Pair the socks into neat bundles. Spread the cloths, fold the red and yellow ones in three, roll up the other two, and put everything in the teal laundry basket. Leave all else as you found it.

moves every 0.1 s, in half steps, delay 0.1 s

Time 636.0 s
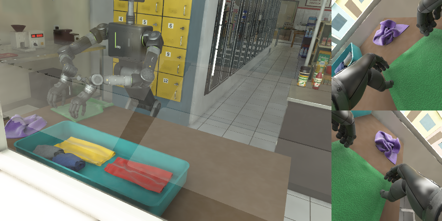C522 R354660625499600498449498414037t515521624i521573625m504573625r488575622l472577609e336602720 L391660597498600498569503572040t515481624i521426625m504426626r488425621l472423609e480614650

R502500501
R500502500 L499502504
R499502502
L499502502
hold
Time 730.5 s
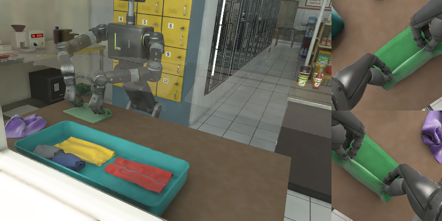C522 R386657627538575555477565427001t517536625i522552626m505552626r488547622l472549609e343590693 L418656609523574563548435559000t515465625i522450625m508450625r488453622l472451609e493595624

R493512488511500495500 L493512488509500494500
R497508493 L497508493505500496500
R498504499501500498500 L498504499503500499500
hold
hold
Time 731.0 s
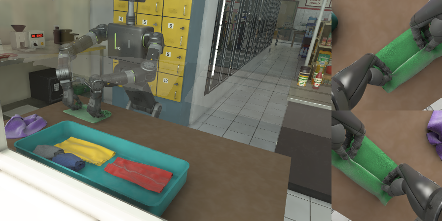C522 R385659625541570559480570431001t517536625i522552626m505552626r488547622l472549609e350591688 L417659606526569567545430555000t515465625i522450625m508450625r488453622l472451609e485596624

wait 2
R498492503503502499500t502535483i498482492m499490495r500502500l499502500 L501494503498500499500t504465483i497518491m497509495r500498500l500498500
R496488502t500516493i499497497m499502498r499511501l499508501 L500490500t502483493i499503498m497498498r499489501l498491501
R497488501497500501500t499494499i500513501m499511500r499523502l499519501 L498488499498500499500t500505499i499485500m497484501r499480501l499480501
R498492499496500502500t499485500i501517500m501517500r500517500l500521500 L498490499497500501500t500514500i500480501m499481500r500479500l501480500
R497490498493500503500t498483500i500517499m500516500r501508499l501512499e493488500 L498490499493500503500t500516500i499482500m499483500l502486499
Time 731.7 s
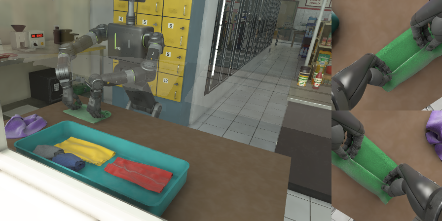C522 R384658625541570559479570432004t516537624i521557626m504557625r487558623l471558610e350591688 L417658606526570567545430556004t515463624i522446626m505444625r487442622l470441610e485595624

R497488498492500504500t499489500i500510499r501506499l501507499 L498488496491500503500t500510500m500492499l501493499
R497488498492500504500t500497500i500503500m500503500 L498488496489498505500t500503500i500497499m500498500
R499490497491500503500 L497488498491500506500l500499500
R498484496487500505500t500501500 L498484499488500507500t500499500
R497480498484500509500 L499480497484500509500
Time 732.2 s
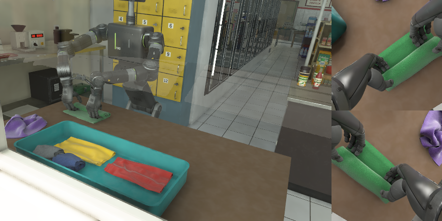C522 R383656623538575554477565427035t515522624i521572626m504572625r488571622l472573609e347588689 L416656605523575562547436560035t515478624i521429625m504429625r487429622l472427609e488594624

R497474501481500511500 L498474499479500510500e533486494
R499470502475500512500 L499472502475500512500
R503470507471500514500 L501468506473500515500
R505470513470500516500 L507470512470500516500
R509472518467500516500 L509472518467500516500
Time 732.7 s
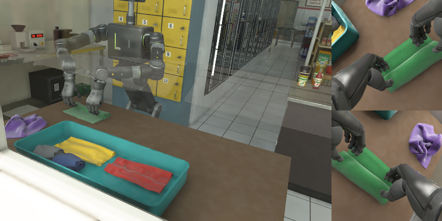C522 R383651622530587538471547416034t515522624i521571626m504571625r488572622l472573609e339585695 L416650604515588546553454571034t515477624i521429625m504429625r487428622l472427609e497591623

R512476525467500516500 L512476525467500516500
R517482536467500516500e474492528 L517482536467500516500
R521486541466500518500 L520488542466500518500
R521492543467500516500 L521492543469500518500
R521498541470500516500 L521498541470500516500
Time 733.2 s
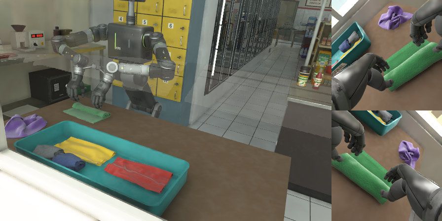C522 R386645628515598510466514407034t515522624i521571626m504571625r488572622l472573609e331583702 L419645609500599517558486581034t515477624i521429625m504429625r487428622l472427609e513592625

R516502533470500516500 L516500533470500516500
R513504528470500516500 L514502529471500514500
R510504521475500512500 L509502523477500513500
R507502514482500509500e502514504 L506502516481500511500
R504500508489500505500e503504499 L502502508
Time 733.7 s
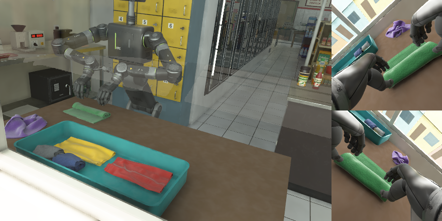C522 R389646635501599484466485407034t515522624i521571626m504571625r488572622l472573609e330589707 L423646617486599492557515581034t515477624i521429625m504429625r487428622l472427609e522597631

hold
hold
hold
hold
hold
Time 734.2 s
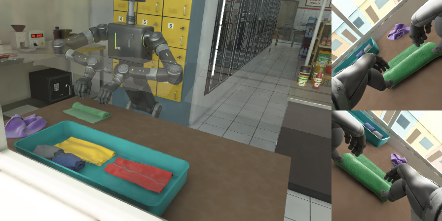C522 R390646636499598479466480408034t515522624i521571626m504571625r488572622l472573609e330590707 L423646617484598487557520580034t515477624i521429625m504429625r487428622l472427609e524598632

R499504504496500502500t500502500i500498500m500499500r500499500 L502504504496500502500t500498500r500501500l500501500
R501512506493500503500t500506499i500495499m500498499 L504510505493502503500t500493499i500503500m500502500
R502520508492500504500t500501500i500498500m500499500 L504520505491502503500t500499500i500501500m500501500
R503524507488498507500i500501500 L503524507489500505500e506514509
R503528507491498506500i500502500 L501528506492500504500
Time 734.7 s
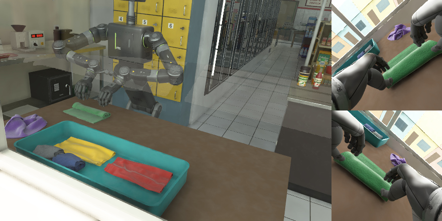C522 R390649636496597475467475409029t515525624i521568625m504570625r488571622l472573609e331592708 L423649618481597482557525578029t515474624i521430625m504430625r487429622l472428609e525600634

R502528504495500504500 L501526503493500503500
R499524502496500502500 L498524499496500502500t500501500
R498522499496500502500 L497522501496500502500
R497518501497500501500e503506499 L498516499
R498512499 L499510502
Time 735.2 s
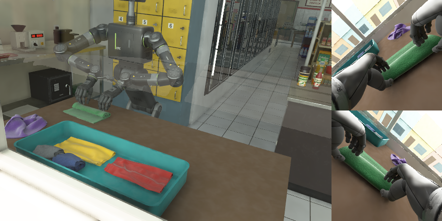C522 R390656636494595470469470410031t515524624i521570625m504570625r488571622l472573609e333598709 L423656617479595478556530577031t515476624i521430625m504430625r487429622l472428609e525604636

L500504500
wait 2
L499498502
hold
R499502502 L499502502
R499508502 L499508502
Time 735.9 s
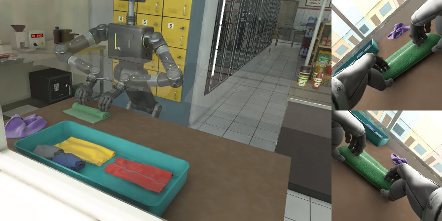C522 R390658636494595470469469410031t515524624i521570625m504570625r488571622l472573609e333598709 L423657617479595478556531577031t515476624i521430625m504430625r487429622l472428609e525605637

R501510503 L499510502499500502500
R501510503 L499510502
R499510502 L499510502
R499510502 L499510502
R499510502 L499510502
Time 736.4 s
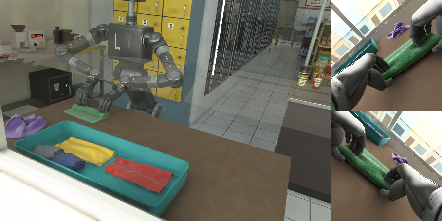C522 R390660636494595470469469410031t515524624i521570625m504570625r488571622l472573609e334599709 L423660617478595477556531577031t515476624i521430625m504430625r487429622l472428609e525606637

R501512503 L499510502
R499498502 L499498502
Rr499500499 L500494500i500501500
hold
hold
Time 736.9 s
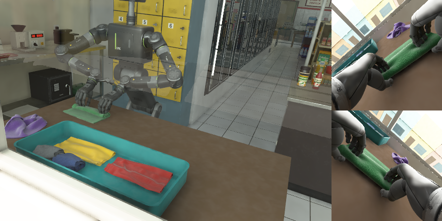C522 R390661636494595470469469410031t515524624i521570625m504570625r487570621l472573609e334600709 L423661617478595477556531577031t515476624i521430625m504430625r487429622l472428609e525607638

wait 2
R498498499t500501500i500499500m500498500r500499500l500498500 L498498499t500499500i500501500m500501500r500502500l500502500
R498498496t500504500i500496500m500495500r501496501l500495500 L497498498t500496500i500504500m500505500r500505500l500505500
R497498493i500496500 L496498495i500504500r500505500l500505500
R497498493t500504500i500496500m500495500r500496500l501495500 L496500495t500496500i500504500m500504500r500505500l501505500
R498498496t500503500i500496500m500495500r500495500l501494500 L495500497t500496500i500504500m500505500r500506500l501506500
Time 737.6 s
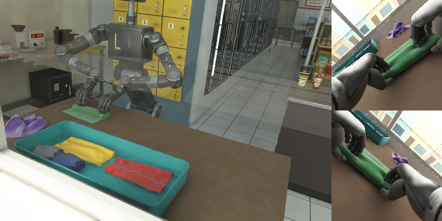C522 R390661635494595470469469410024t515527624i521567625m504566625r488567622l472569609e334600709 L422660617478595477556531577025t515473624i521433625m504434625r487434622l472432609e524607637

R498498496t500503500i500496500m500495500r500495500 L495498497t500496500i500504500r500505500l500506500
R496498495t500503500i500496500m500495500r500495500l500495500 L496498495t500496500i500504500m500504500r500506500l500505500
R497498493t500504500i500496500m500495500r500495500l500495500 L496498495t500496500i500504500m500504500r500506500l500505500
R496498495t500504500i500496500m500495500r500495500l500495500 L496498495t500496500i500504500m500504500r500506500l500506500
R496498495t500505500i500495500m500495500r500495500l500495500 L495500497t500495500i500504500m500504500r500506499l500506500
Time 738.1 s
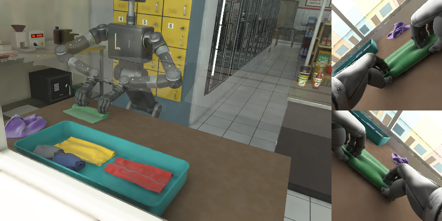C522 R389660634494595470469469410014t515531624i521561625m504559626r488560622l473561609e334599709 L421660615478595477556531577013t515468624i521440625m504441625r487442622l472440609e523606637

R496500495t500505500i500495500m500494500r500495500l500495500 L495500497t500495500i500504500m500504500r500506499l500506500
R496500495t500506500i500495500m500494499r500495500l500495500 L496500495t500494499i500505500m500504500r500506500l500506500
Rt499507500i500495500m500493499r500495500l500494500 Lt500492499i500505500m500505500r500505500l500505500
R498500499t499507499i500494500m500493499r500495500l500494500 L498500499t500496499i500506500m500505500r500505500
Rt499509499i500494499m500494499r500494500 Li500507499m500506500
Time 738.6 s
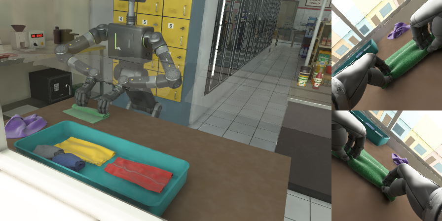C522 R389660632494595470469469410004t516535625i521554626m504553626r488553622l472553610e334599708 L421660614478595477556531576007t515467625i521444626m504445626r487449622l472450610e523606637

Rt500506499i500494499m500497499 Li500508498m500507499
Rt501521493i499491496m501494496 L499502502t500488497i499506498m500503498
Rt503534486i498483493m501490495 Lt502473491i498512495m501506496
Rt505543478i497479490m501486493 Lt504461482i498518491m501509494
Lt505459480i498521490m501511494
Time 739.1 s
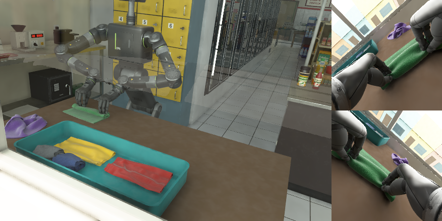C522 R389660632494595470469469410000t515536626i520550625m504552626r487548622l472549609e334599708 L420660614478595477556532576003t515467625i521448626m504449626r487452622l472451610e523606636

Lt505460480
hold
Rt504542478
R500500500 L500500500501500498500
R500496500504502498500 L500498500507500497500
R498490499509502494500 L498492499511500495500
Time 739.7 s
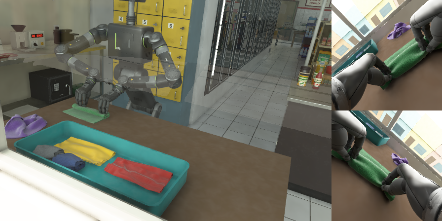C522 R389660632494595470469469410000t516536626i522550626m506552627r487547622l472549609e334599708 L420660614478595477556531577001t515464625i521448626m505449626r487452622l472451610e523606636

R498484496517500490500 L498486496518500491500
R494480494522500489500e492464487 L499480494523500487500
R496480492525500488500e494464484 L497478493526500486500
R495478489525500488500e494464484 L494480494526500486500
R493480488525500485500e496466485 L492480490523500487500
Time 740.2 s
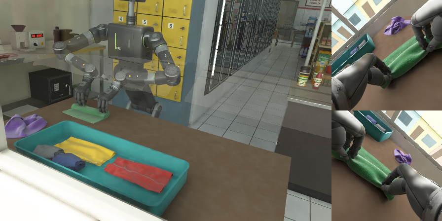C522 R388657631501599485466486407000t516536626i522550626m507552627r488547622l472549609e332593706 L420656613487599494558513580000t515464625i521448626m505449625r487453622l472451610e520601632

R491478484525500485500 L491478484523500487500
R489480481525500488500 L489480481526500486500
R487484477525500488500 L487482477526500486500
R485486475526500486500 L486486474526500486500
R485490475526500486500 L485490475526500486500
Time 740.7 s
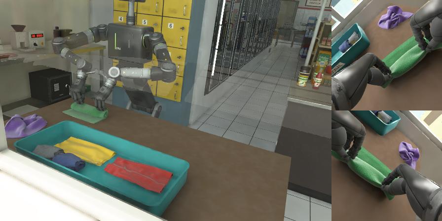C522 R386653627513599507466512407000t516536626i522550625m506552627r488547622l472549609e332585702 L418652609499599516558487580000t515464625i521448626m505449625r487453622l472451610e512594626

R486496474526500486500 L485496475526500486500
R486500474526500486500 L485500475526500486500e449486487
R486504474523500487500 L485504473525500488500e445488489
R485506473523500487500t504542478 L486508474523500487500
R485510475525500488500 L485510475523500487500
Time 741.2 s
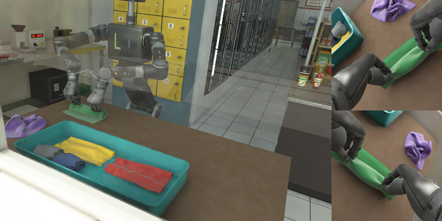C522 R383652621526592530469537413000t516536626i522550625m506552627r488547622l472549609e338583695 L415652603511591539555462574000t515464625i521448626m505450625r487453622l472451610e500591623

R487510477525500488500 L487510477523500487500
R486514478521500490500 L487512477519500489500
R487516479516500491500 L489514481516500491500
R490516483512500493500 L490516483513500492500
R492514487511500495500 L493514486512500493500
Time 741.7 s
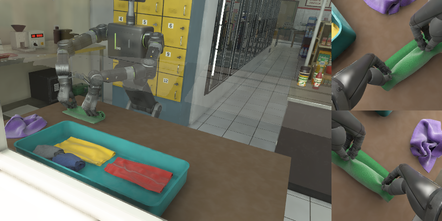C522 R379655615535581548474557422000t516537626i522550625m506551627r488547622l472549609e350586686 L412655597520580556550442565000t515464625i521448626m505450625r487453622l472451610e483591623

R494512491508500496500 L494512491508500496500
R496508495507500497500 L496508495504500498500
R498504499 L498502499501500498500
hold
hold
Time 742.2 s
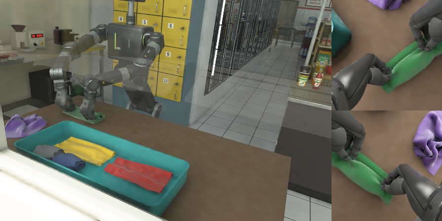C522 R378658612538575553476564427000t516537626i522550625m506551627r488547622l472549609e359587681 L410658594523575562548436560000t515464625i521448626m505450625r487453622l472451610e474591625

R499498504 L501498503
hold
hold
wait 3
R501498506
L502498504
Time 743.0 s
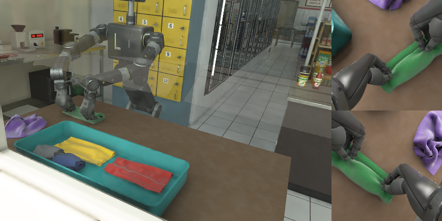C522 R378658612538576553476564427000t516537626i522550625m506551627r488547622l472549609e359587681 L410658594523575562548436560000t515464625i521448626m505450625r487453622l472451610e474591625

hold
hold
hold
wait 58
R499496502t503538482i497483492m499488494r500502500l500502500 L500494500t504465483i498518492m500507496r500498500l500498500
R496492502498498499500t501518492i499498498m498500497r500507500l498509501 L500490500t502484493i500502498m499496499r500489501l499491501
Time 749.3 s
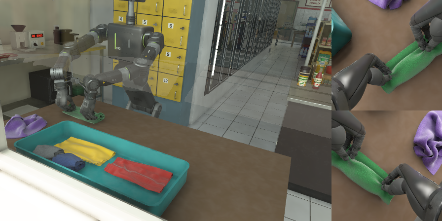C522 R378658613538576553476564427000t516537626i522550625m506551627r488547622l472549609e359587682 L411658595523575562548436560000t515464625i521448626m505450625r487453622l472451610e475591624

R497492501t499494498i499514501m497514499r499517500l498521501 L500490500499498502500t500506499i499487500m499485501r500480500l499480501
R497492501497500501500t498485499i499515500m497518499r500519500l500522500 L500490500496498502500t499514500i499483501m499481501r500480500l500479500
R498490499493500503500t499482500i499519499m498517499r501513500l502514499 L498490499493500503500t499518500i499482499m500484500l501486499
R497488498492500504500t499488500i500512499m499509499r501510500l502506499 L497490498493502503500t500511500i500490499m500492499r500494499l502494499
R497488498492500504500t500497500i500505500m500503500 L497488498492500504500t500503500i500497499m500498500l501498499
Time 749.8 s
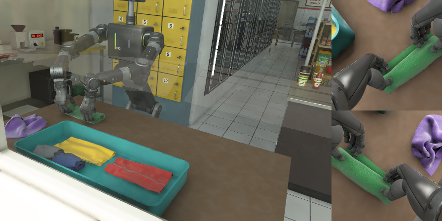C522 R377657612537578551476561424031t515523624i521569625m504570625r488567622l472572610e357587682 L410656593521578559548439563032t515477624i521430626m504430625r487430622l472428610e476591624

R497488498491500503500 L497486498492500504500
R497484498489500505500 L498484496489500505500i500501500
R498480499486500507500e471484511 L497482498486500507500
R498474499481500511500 L500476500481500511500
R499472502478500511500 L502472501478500511500
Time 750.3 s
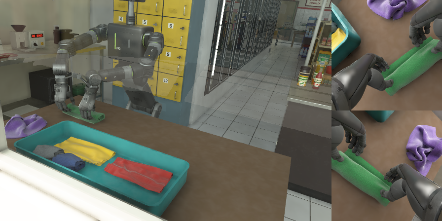C522 R377653610532584543473551419034t515522624i521571626m504572625r488572622l472573610e351584685 L409653592517584551551448568034t515478624i521429625m504429626r487429621l473427609e481590623

R503470507475500512500 L503468507475500512500e551488493
R504470512472500513500 L504470512474500514500e557488495
R507472519471500514500 L509474518470500516500
R512476525470500516500 L512478525469500518500
R518482534470500516500 L516482533470500516500
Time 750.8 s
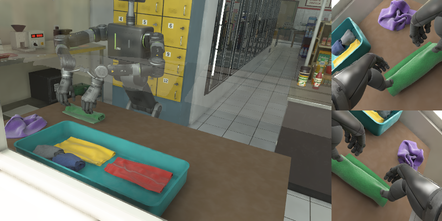C522 R377647612520596521468527409034t515523624i521571626m504572625r488572622l472573610e339579692 L410646593506596528557474578034t515478625i521429625m504429626r487429621l473427609e496588621

R520486538468500515500 L519486540470500516500
R520494542470500516500e477504528 L518492541470500516500
R519498540471500514500e483508522 L519496540473500515500
R516500533472500513500 L516500533474500514500
R513504528474500514500 L514504526474500514500
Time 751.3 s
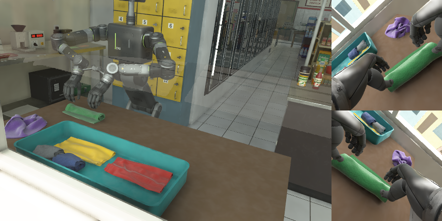C522 R382645620507600494466496406034t515523624i521571626m504571625r488572622l472573610e332579700 L415644601491600502558503581034t515478625i521429625m504429626r487429621l473427609e511590624

R509504518478500511500 L508504520478500511500
R505504513482500509500 L504502515482500509500
R503502507 L502500508
hold
R499498502500500500500
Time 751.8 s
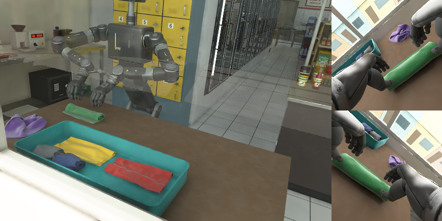C522 R383646623499598479467479408034t515523624i521571626m504571625r488572622l472573610e331584703 L416645604483598487557520580034t515478625i521429625m504429626r487429621l473427609e517595628

hold
R501498503 L501498503499500502500
R502502504496500502500 L503502507496500502500
R504506508492500504500 L505508511492500504500
R505512511488500507500 L506514516487502505500
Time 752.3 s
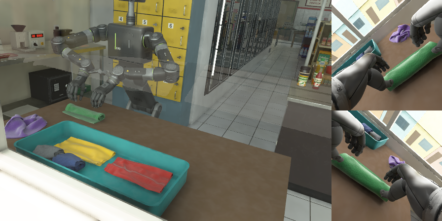C522 R383647623498597477468478408034t515523624i521571626m504571625r488572622l472573610e331585703 L416646605482597486557522579034t515478625i521429625m504429626r487429621l473427609e518596628

R503516509486500507500e505520503 L508518517486502507500e513516513
R503522509487500505500e505520503 L505520513487500505500
R501522506489500505500 L503520507489500505500
R501524503 L501524503493500503500
R499522502496500502500 L501524503496500502500
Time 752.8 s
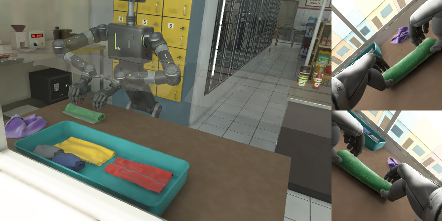C522 R384652624493594467469467411034t515523624i521571626m504571625r488572622l472573610e332590705 L417651607477594475556533576034t515478625i521429625m504429626r487429621l473427609e520600632

R499520502 L499522502
R497520501497500501500 L499518502497500501500
R498514499 L497514501
R500510500499500502500 L498510499499500502500
hold
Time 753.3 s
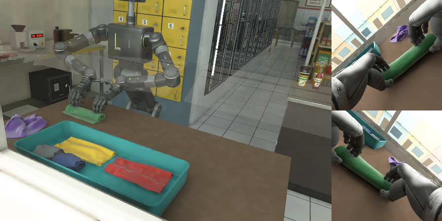C522 R384657623492594466469465412034t515523624i521571626m504571625r488572622l472573610e333594705 L417657607476594474556535575034t515478625i521429625m504429626r487429621l473427609e520604633

R499500502
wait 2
R501498503 L501498503
R501502503 L501502503
R501508503 L501508503
R501510503 L501510503
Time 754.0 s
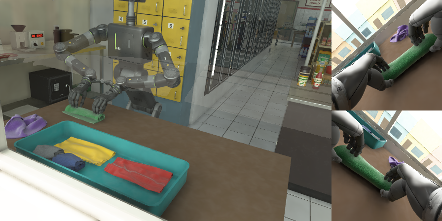C522 R383658623491593465469465412034t515523624i521571626m504572625r488572622l472573610e334595705 L417657606476593473556536575034t515478625i521429625m504429626r487429621l473427609e520604634

R501510503 L501510503
R501510503498502499500 L499508502
R501510503e504502498 L499510502
R499510502 L501510503
R500510500m500499500 L501512503
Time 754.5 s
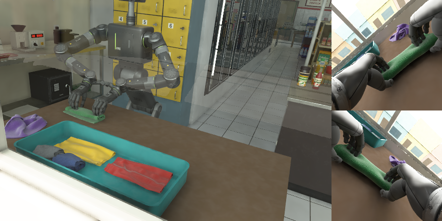C522 R384661624491593465469464412034t515523624i521571626m504572625r488572622l472573610e335597705 L417660606476593473556536575034t515478625i521429625m504429626r487429621l473427609e520606635

R501496503 L499498502i500501500m500500499
R499496502r499499500 Lr501500501
Ri500499499 L500496500
Lm500501500
hold
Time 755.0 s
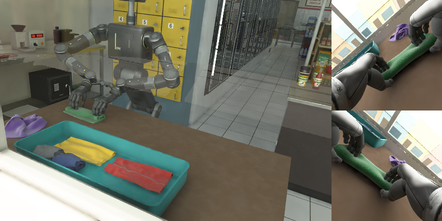C522 R384661623491593465469464412033t515523624i521571625m504571625r487571622l472573610e335596705 L417660606476593473556536575034t515477624i521429625m504428625r488428622l473427609e520606635

Rr500500499
Rt500502500m500498500r500497500l500498500 Lt500498500i500503500m500502500r500504499l500502500
R498498499t500505500i500497500m500495500r500495500l500496500 L498498499t500495500i500505500m500504500r500506499l500505500
R498498496l500496500 L497498498t500495500i500505500m500504500r499506500l500505500
R498498496t500505500i500497501m500495500r500494500l500495500 L497498498t500495500i500506500m500504501r499505500l500505500
R498498496t500505500i500497501m500495500r500494500l500495500 L497498498t500495500i500506500m500504501r500505500l500505500
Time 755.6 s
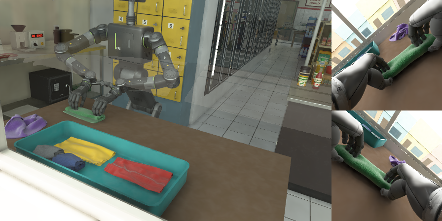C522 R383661623491593465469464412026t515527624i521568625m504567625r487567622l472569610e335596705 L417660606476593473556536575026t515473624i521433626m504432625r487433622l472432609e520606635

R498498496i500496500m500495500r500494500l500494500 L498498496t500495500i500506500m500505500r500506500l500505500
R498498496t500505500i500494500m500495500r500494499l500494500 L496500495t500495500i500507500m500506500r500506500l500505500
R496498495t500506500i500494500m500494500r500493499l500494500 L496500495t500495500i500508500m500506500r500506500l500505500
R496498495t500507500i500494500m500494500l500494500 L496500495t500494500i500509499m500506500r500507499l500505500
R496500495t499507499i500493499m500493499r501494500l500494500 L496500495t500493499i500510498m500507499r500507499l500505500
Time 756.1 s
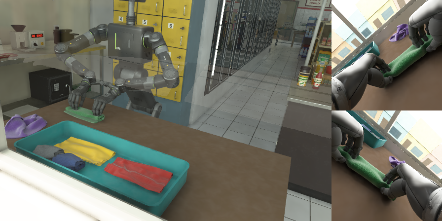C522 R383660621491593465469464412016t516531625i521563626m504561626r487559622l472560610e335596705 L416660605476593473556536575015t515469625i521440627m504439626r487441622l472440609e519606634

R496502495t499503499i500493499m500493499r501494500l500494500 L496500495t500497499i500509499m500507499r500507499l500505500
R496502495i500493500m500492499r500494500l501494499 L496500495i499504499m500507499r500506500l500505500
R496502495i500493500m500492499r500493499l501494499 L496502495i499503498m500507499r500506500l500505500
Ri500492499m500494499r500493499 L498502496m500507499r501506499l501505500
R497502498i500491498m501498498 Lm500507499l501504500
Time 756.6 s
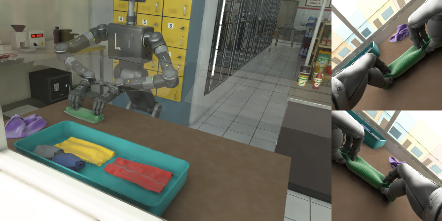C522 R382660620492593465469464412011t516529626i522556627m503555627r487552622l473550609e335596704 L415659604476593473556536575011t516471626i521445627m504446626r487449622l472447609e518605634

Rt499511498i499494498m501495498 Lt499490498i500506499m501503499
R497504501t501525492i498487495m501491496 Lt501476492i499513496m501506496
Rt502537484i498481491m501488494r501497499 Lt503463485i499520492m501510494l500501500
Rt504541480i498477489m501486493 Lt503459481i498522490m501512494
L501502498t503462482r500502500
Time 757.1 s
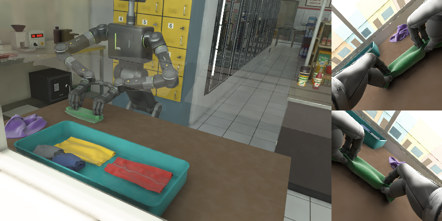C522 R382659619492593465469464412007t515532625i519553626m505554626r487550623l473549609e335595704 L415659604476593473556536575003t516466624i518447626m503448626r488451622l473451609e518605634

Li501523490
Rt504539481i499477489 Lt502463481m501512494
Lt502462481i498523489m501513494
Li498523489
R500502507504500498500 L502500504502500497500
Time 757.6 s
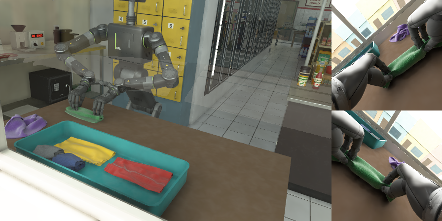C522 R382659620491593465469464412006t516533625i521553626m505554627r487550623l473549609e335595704 L415659603476593473556536575002t519465625i521448626m508449626r488452622l473451609e518605634

R502498511508500496500 L504496508506500494500
R503494517513500495500r502493496 L507490512512498493500
R505488521517500492500 L509486516514498493500
R507482522518500491500m500486493r501494497e489470495 L509480516518500491500
R508478520521500490500r500496498 L509476516521500487500
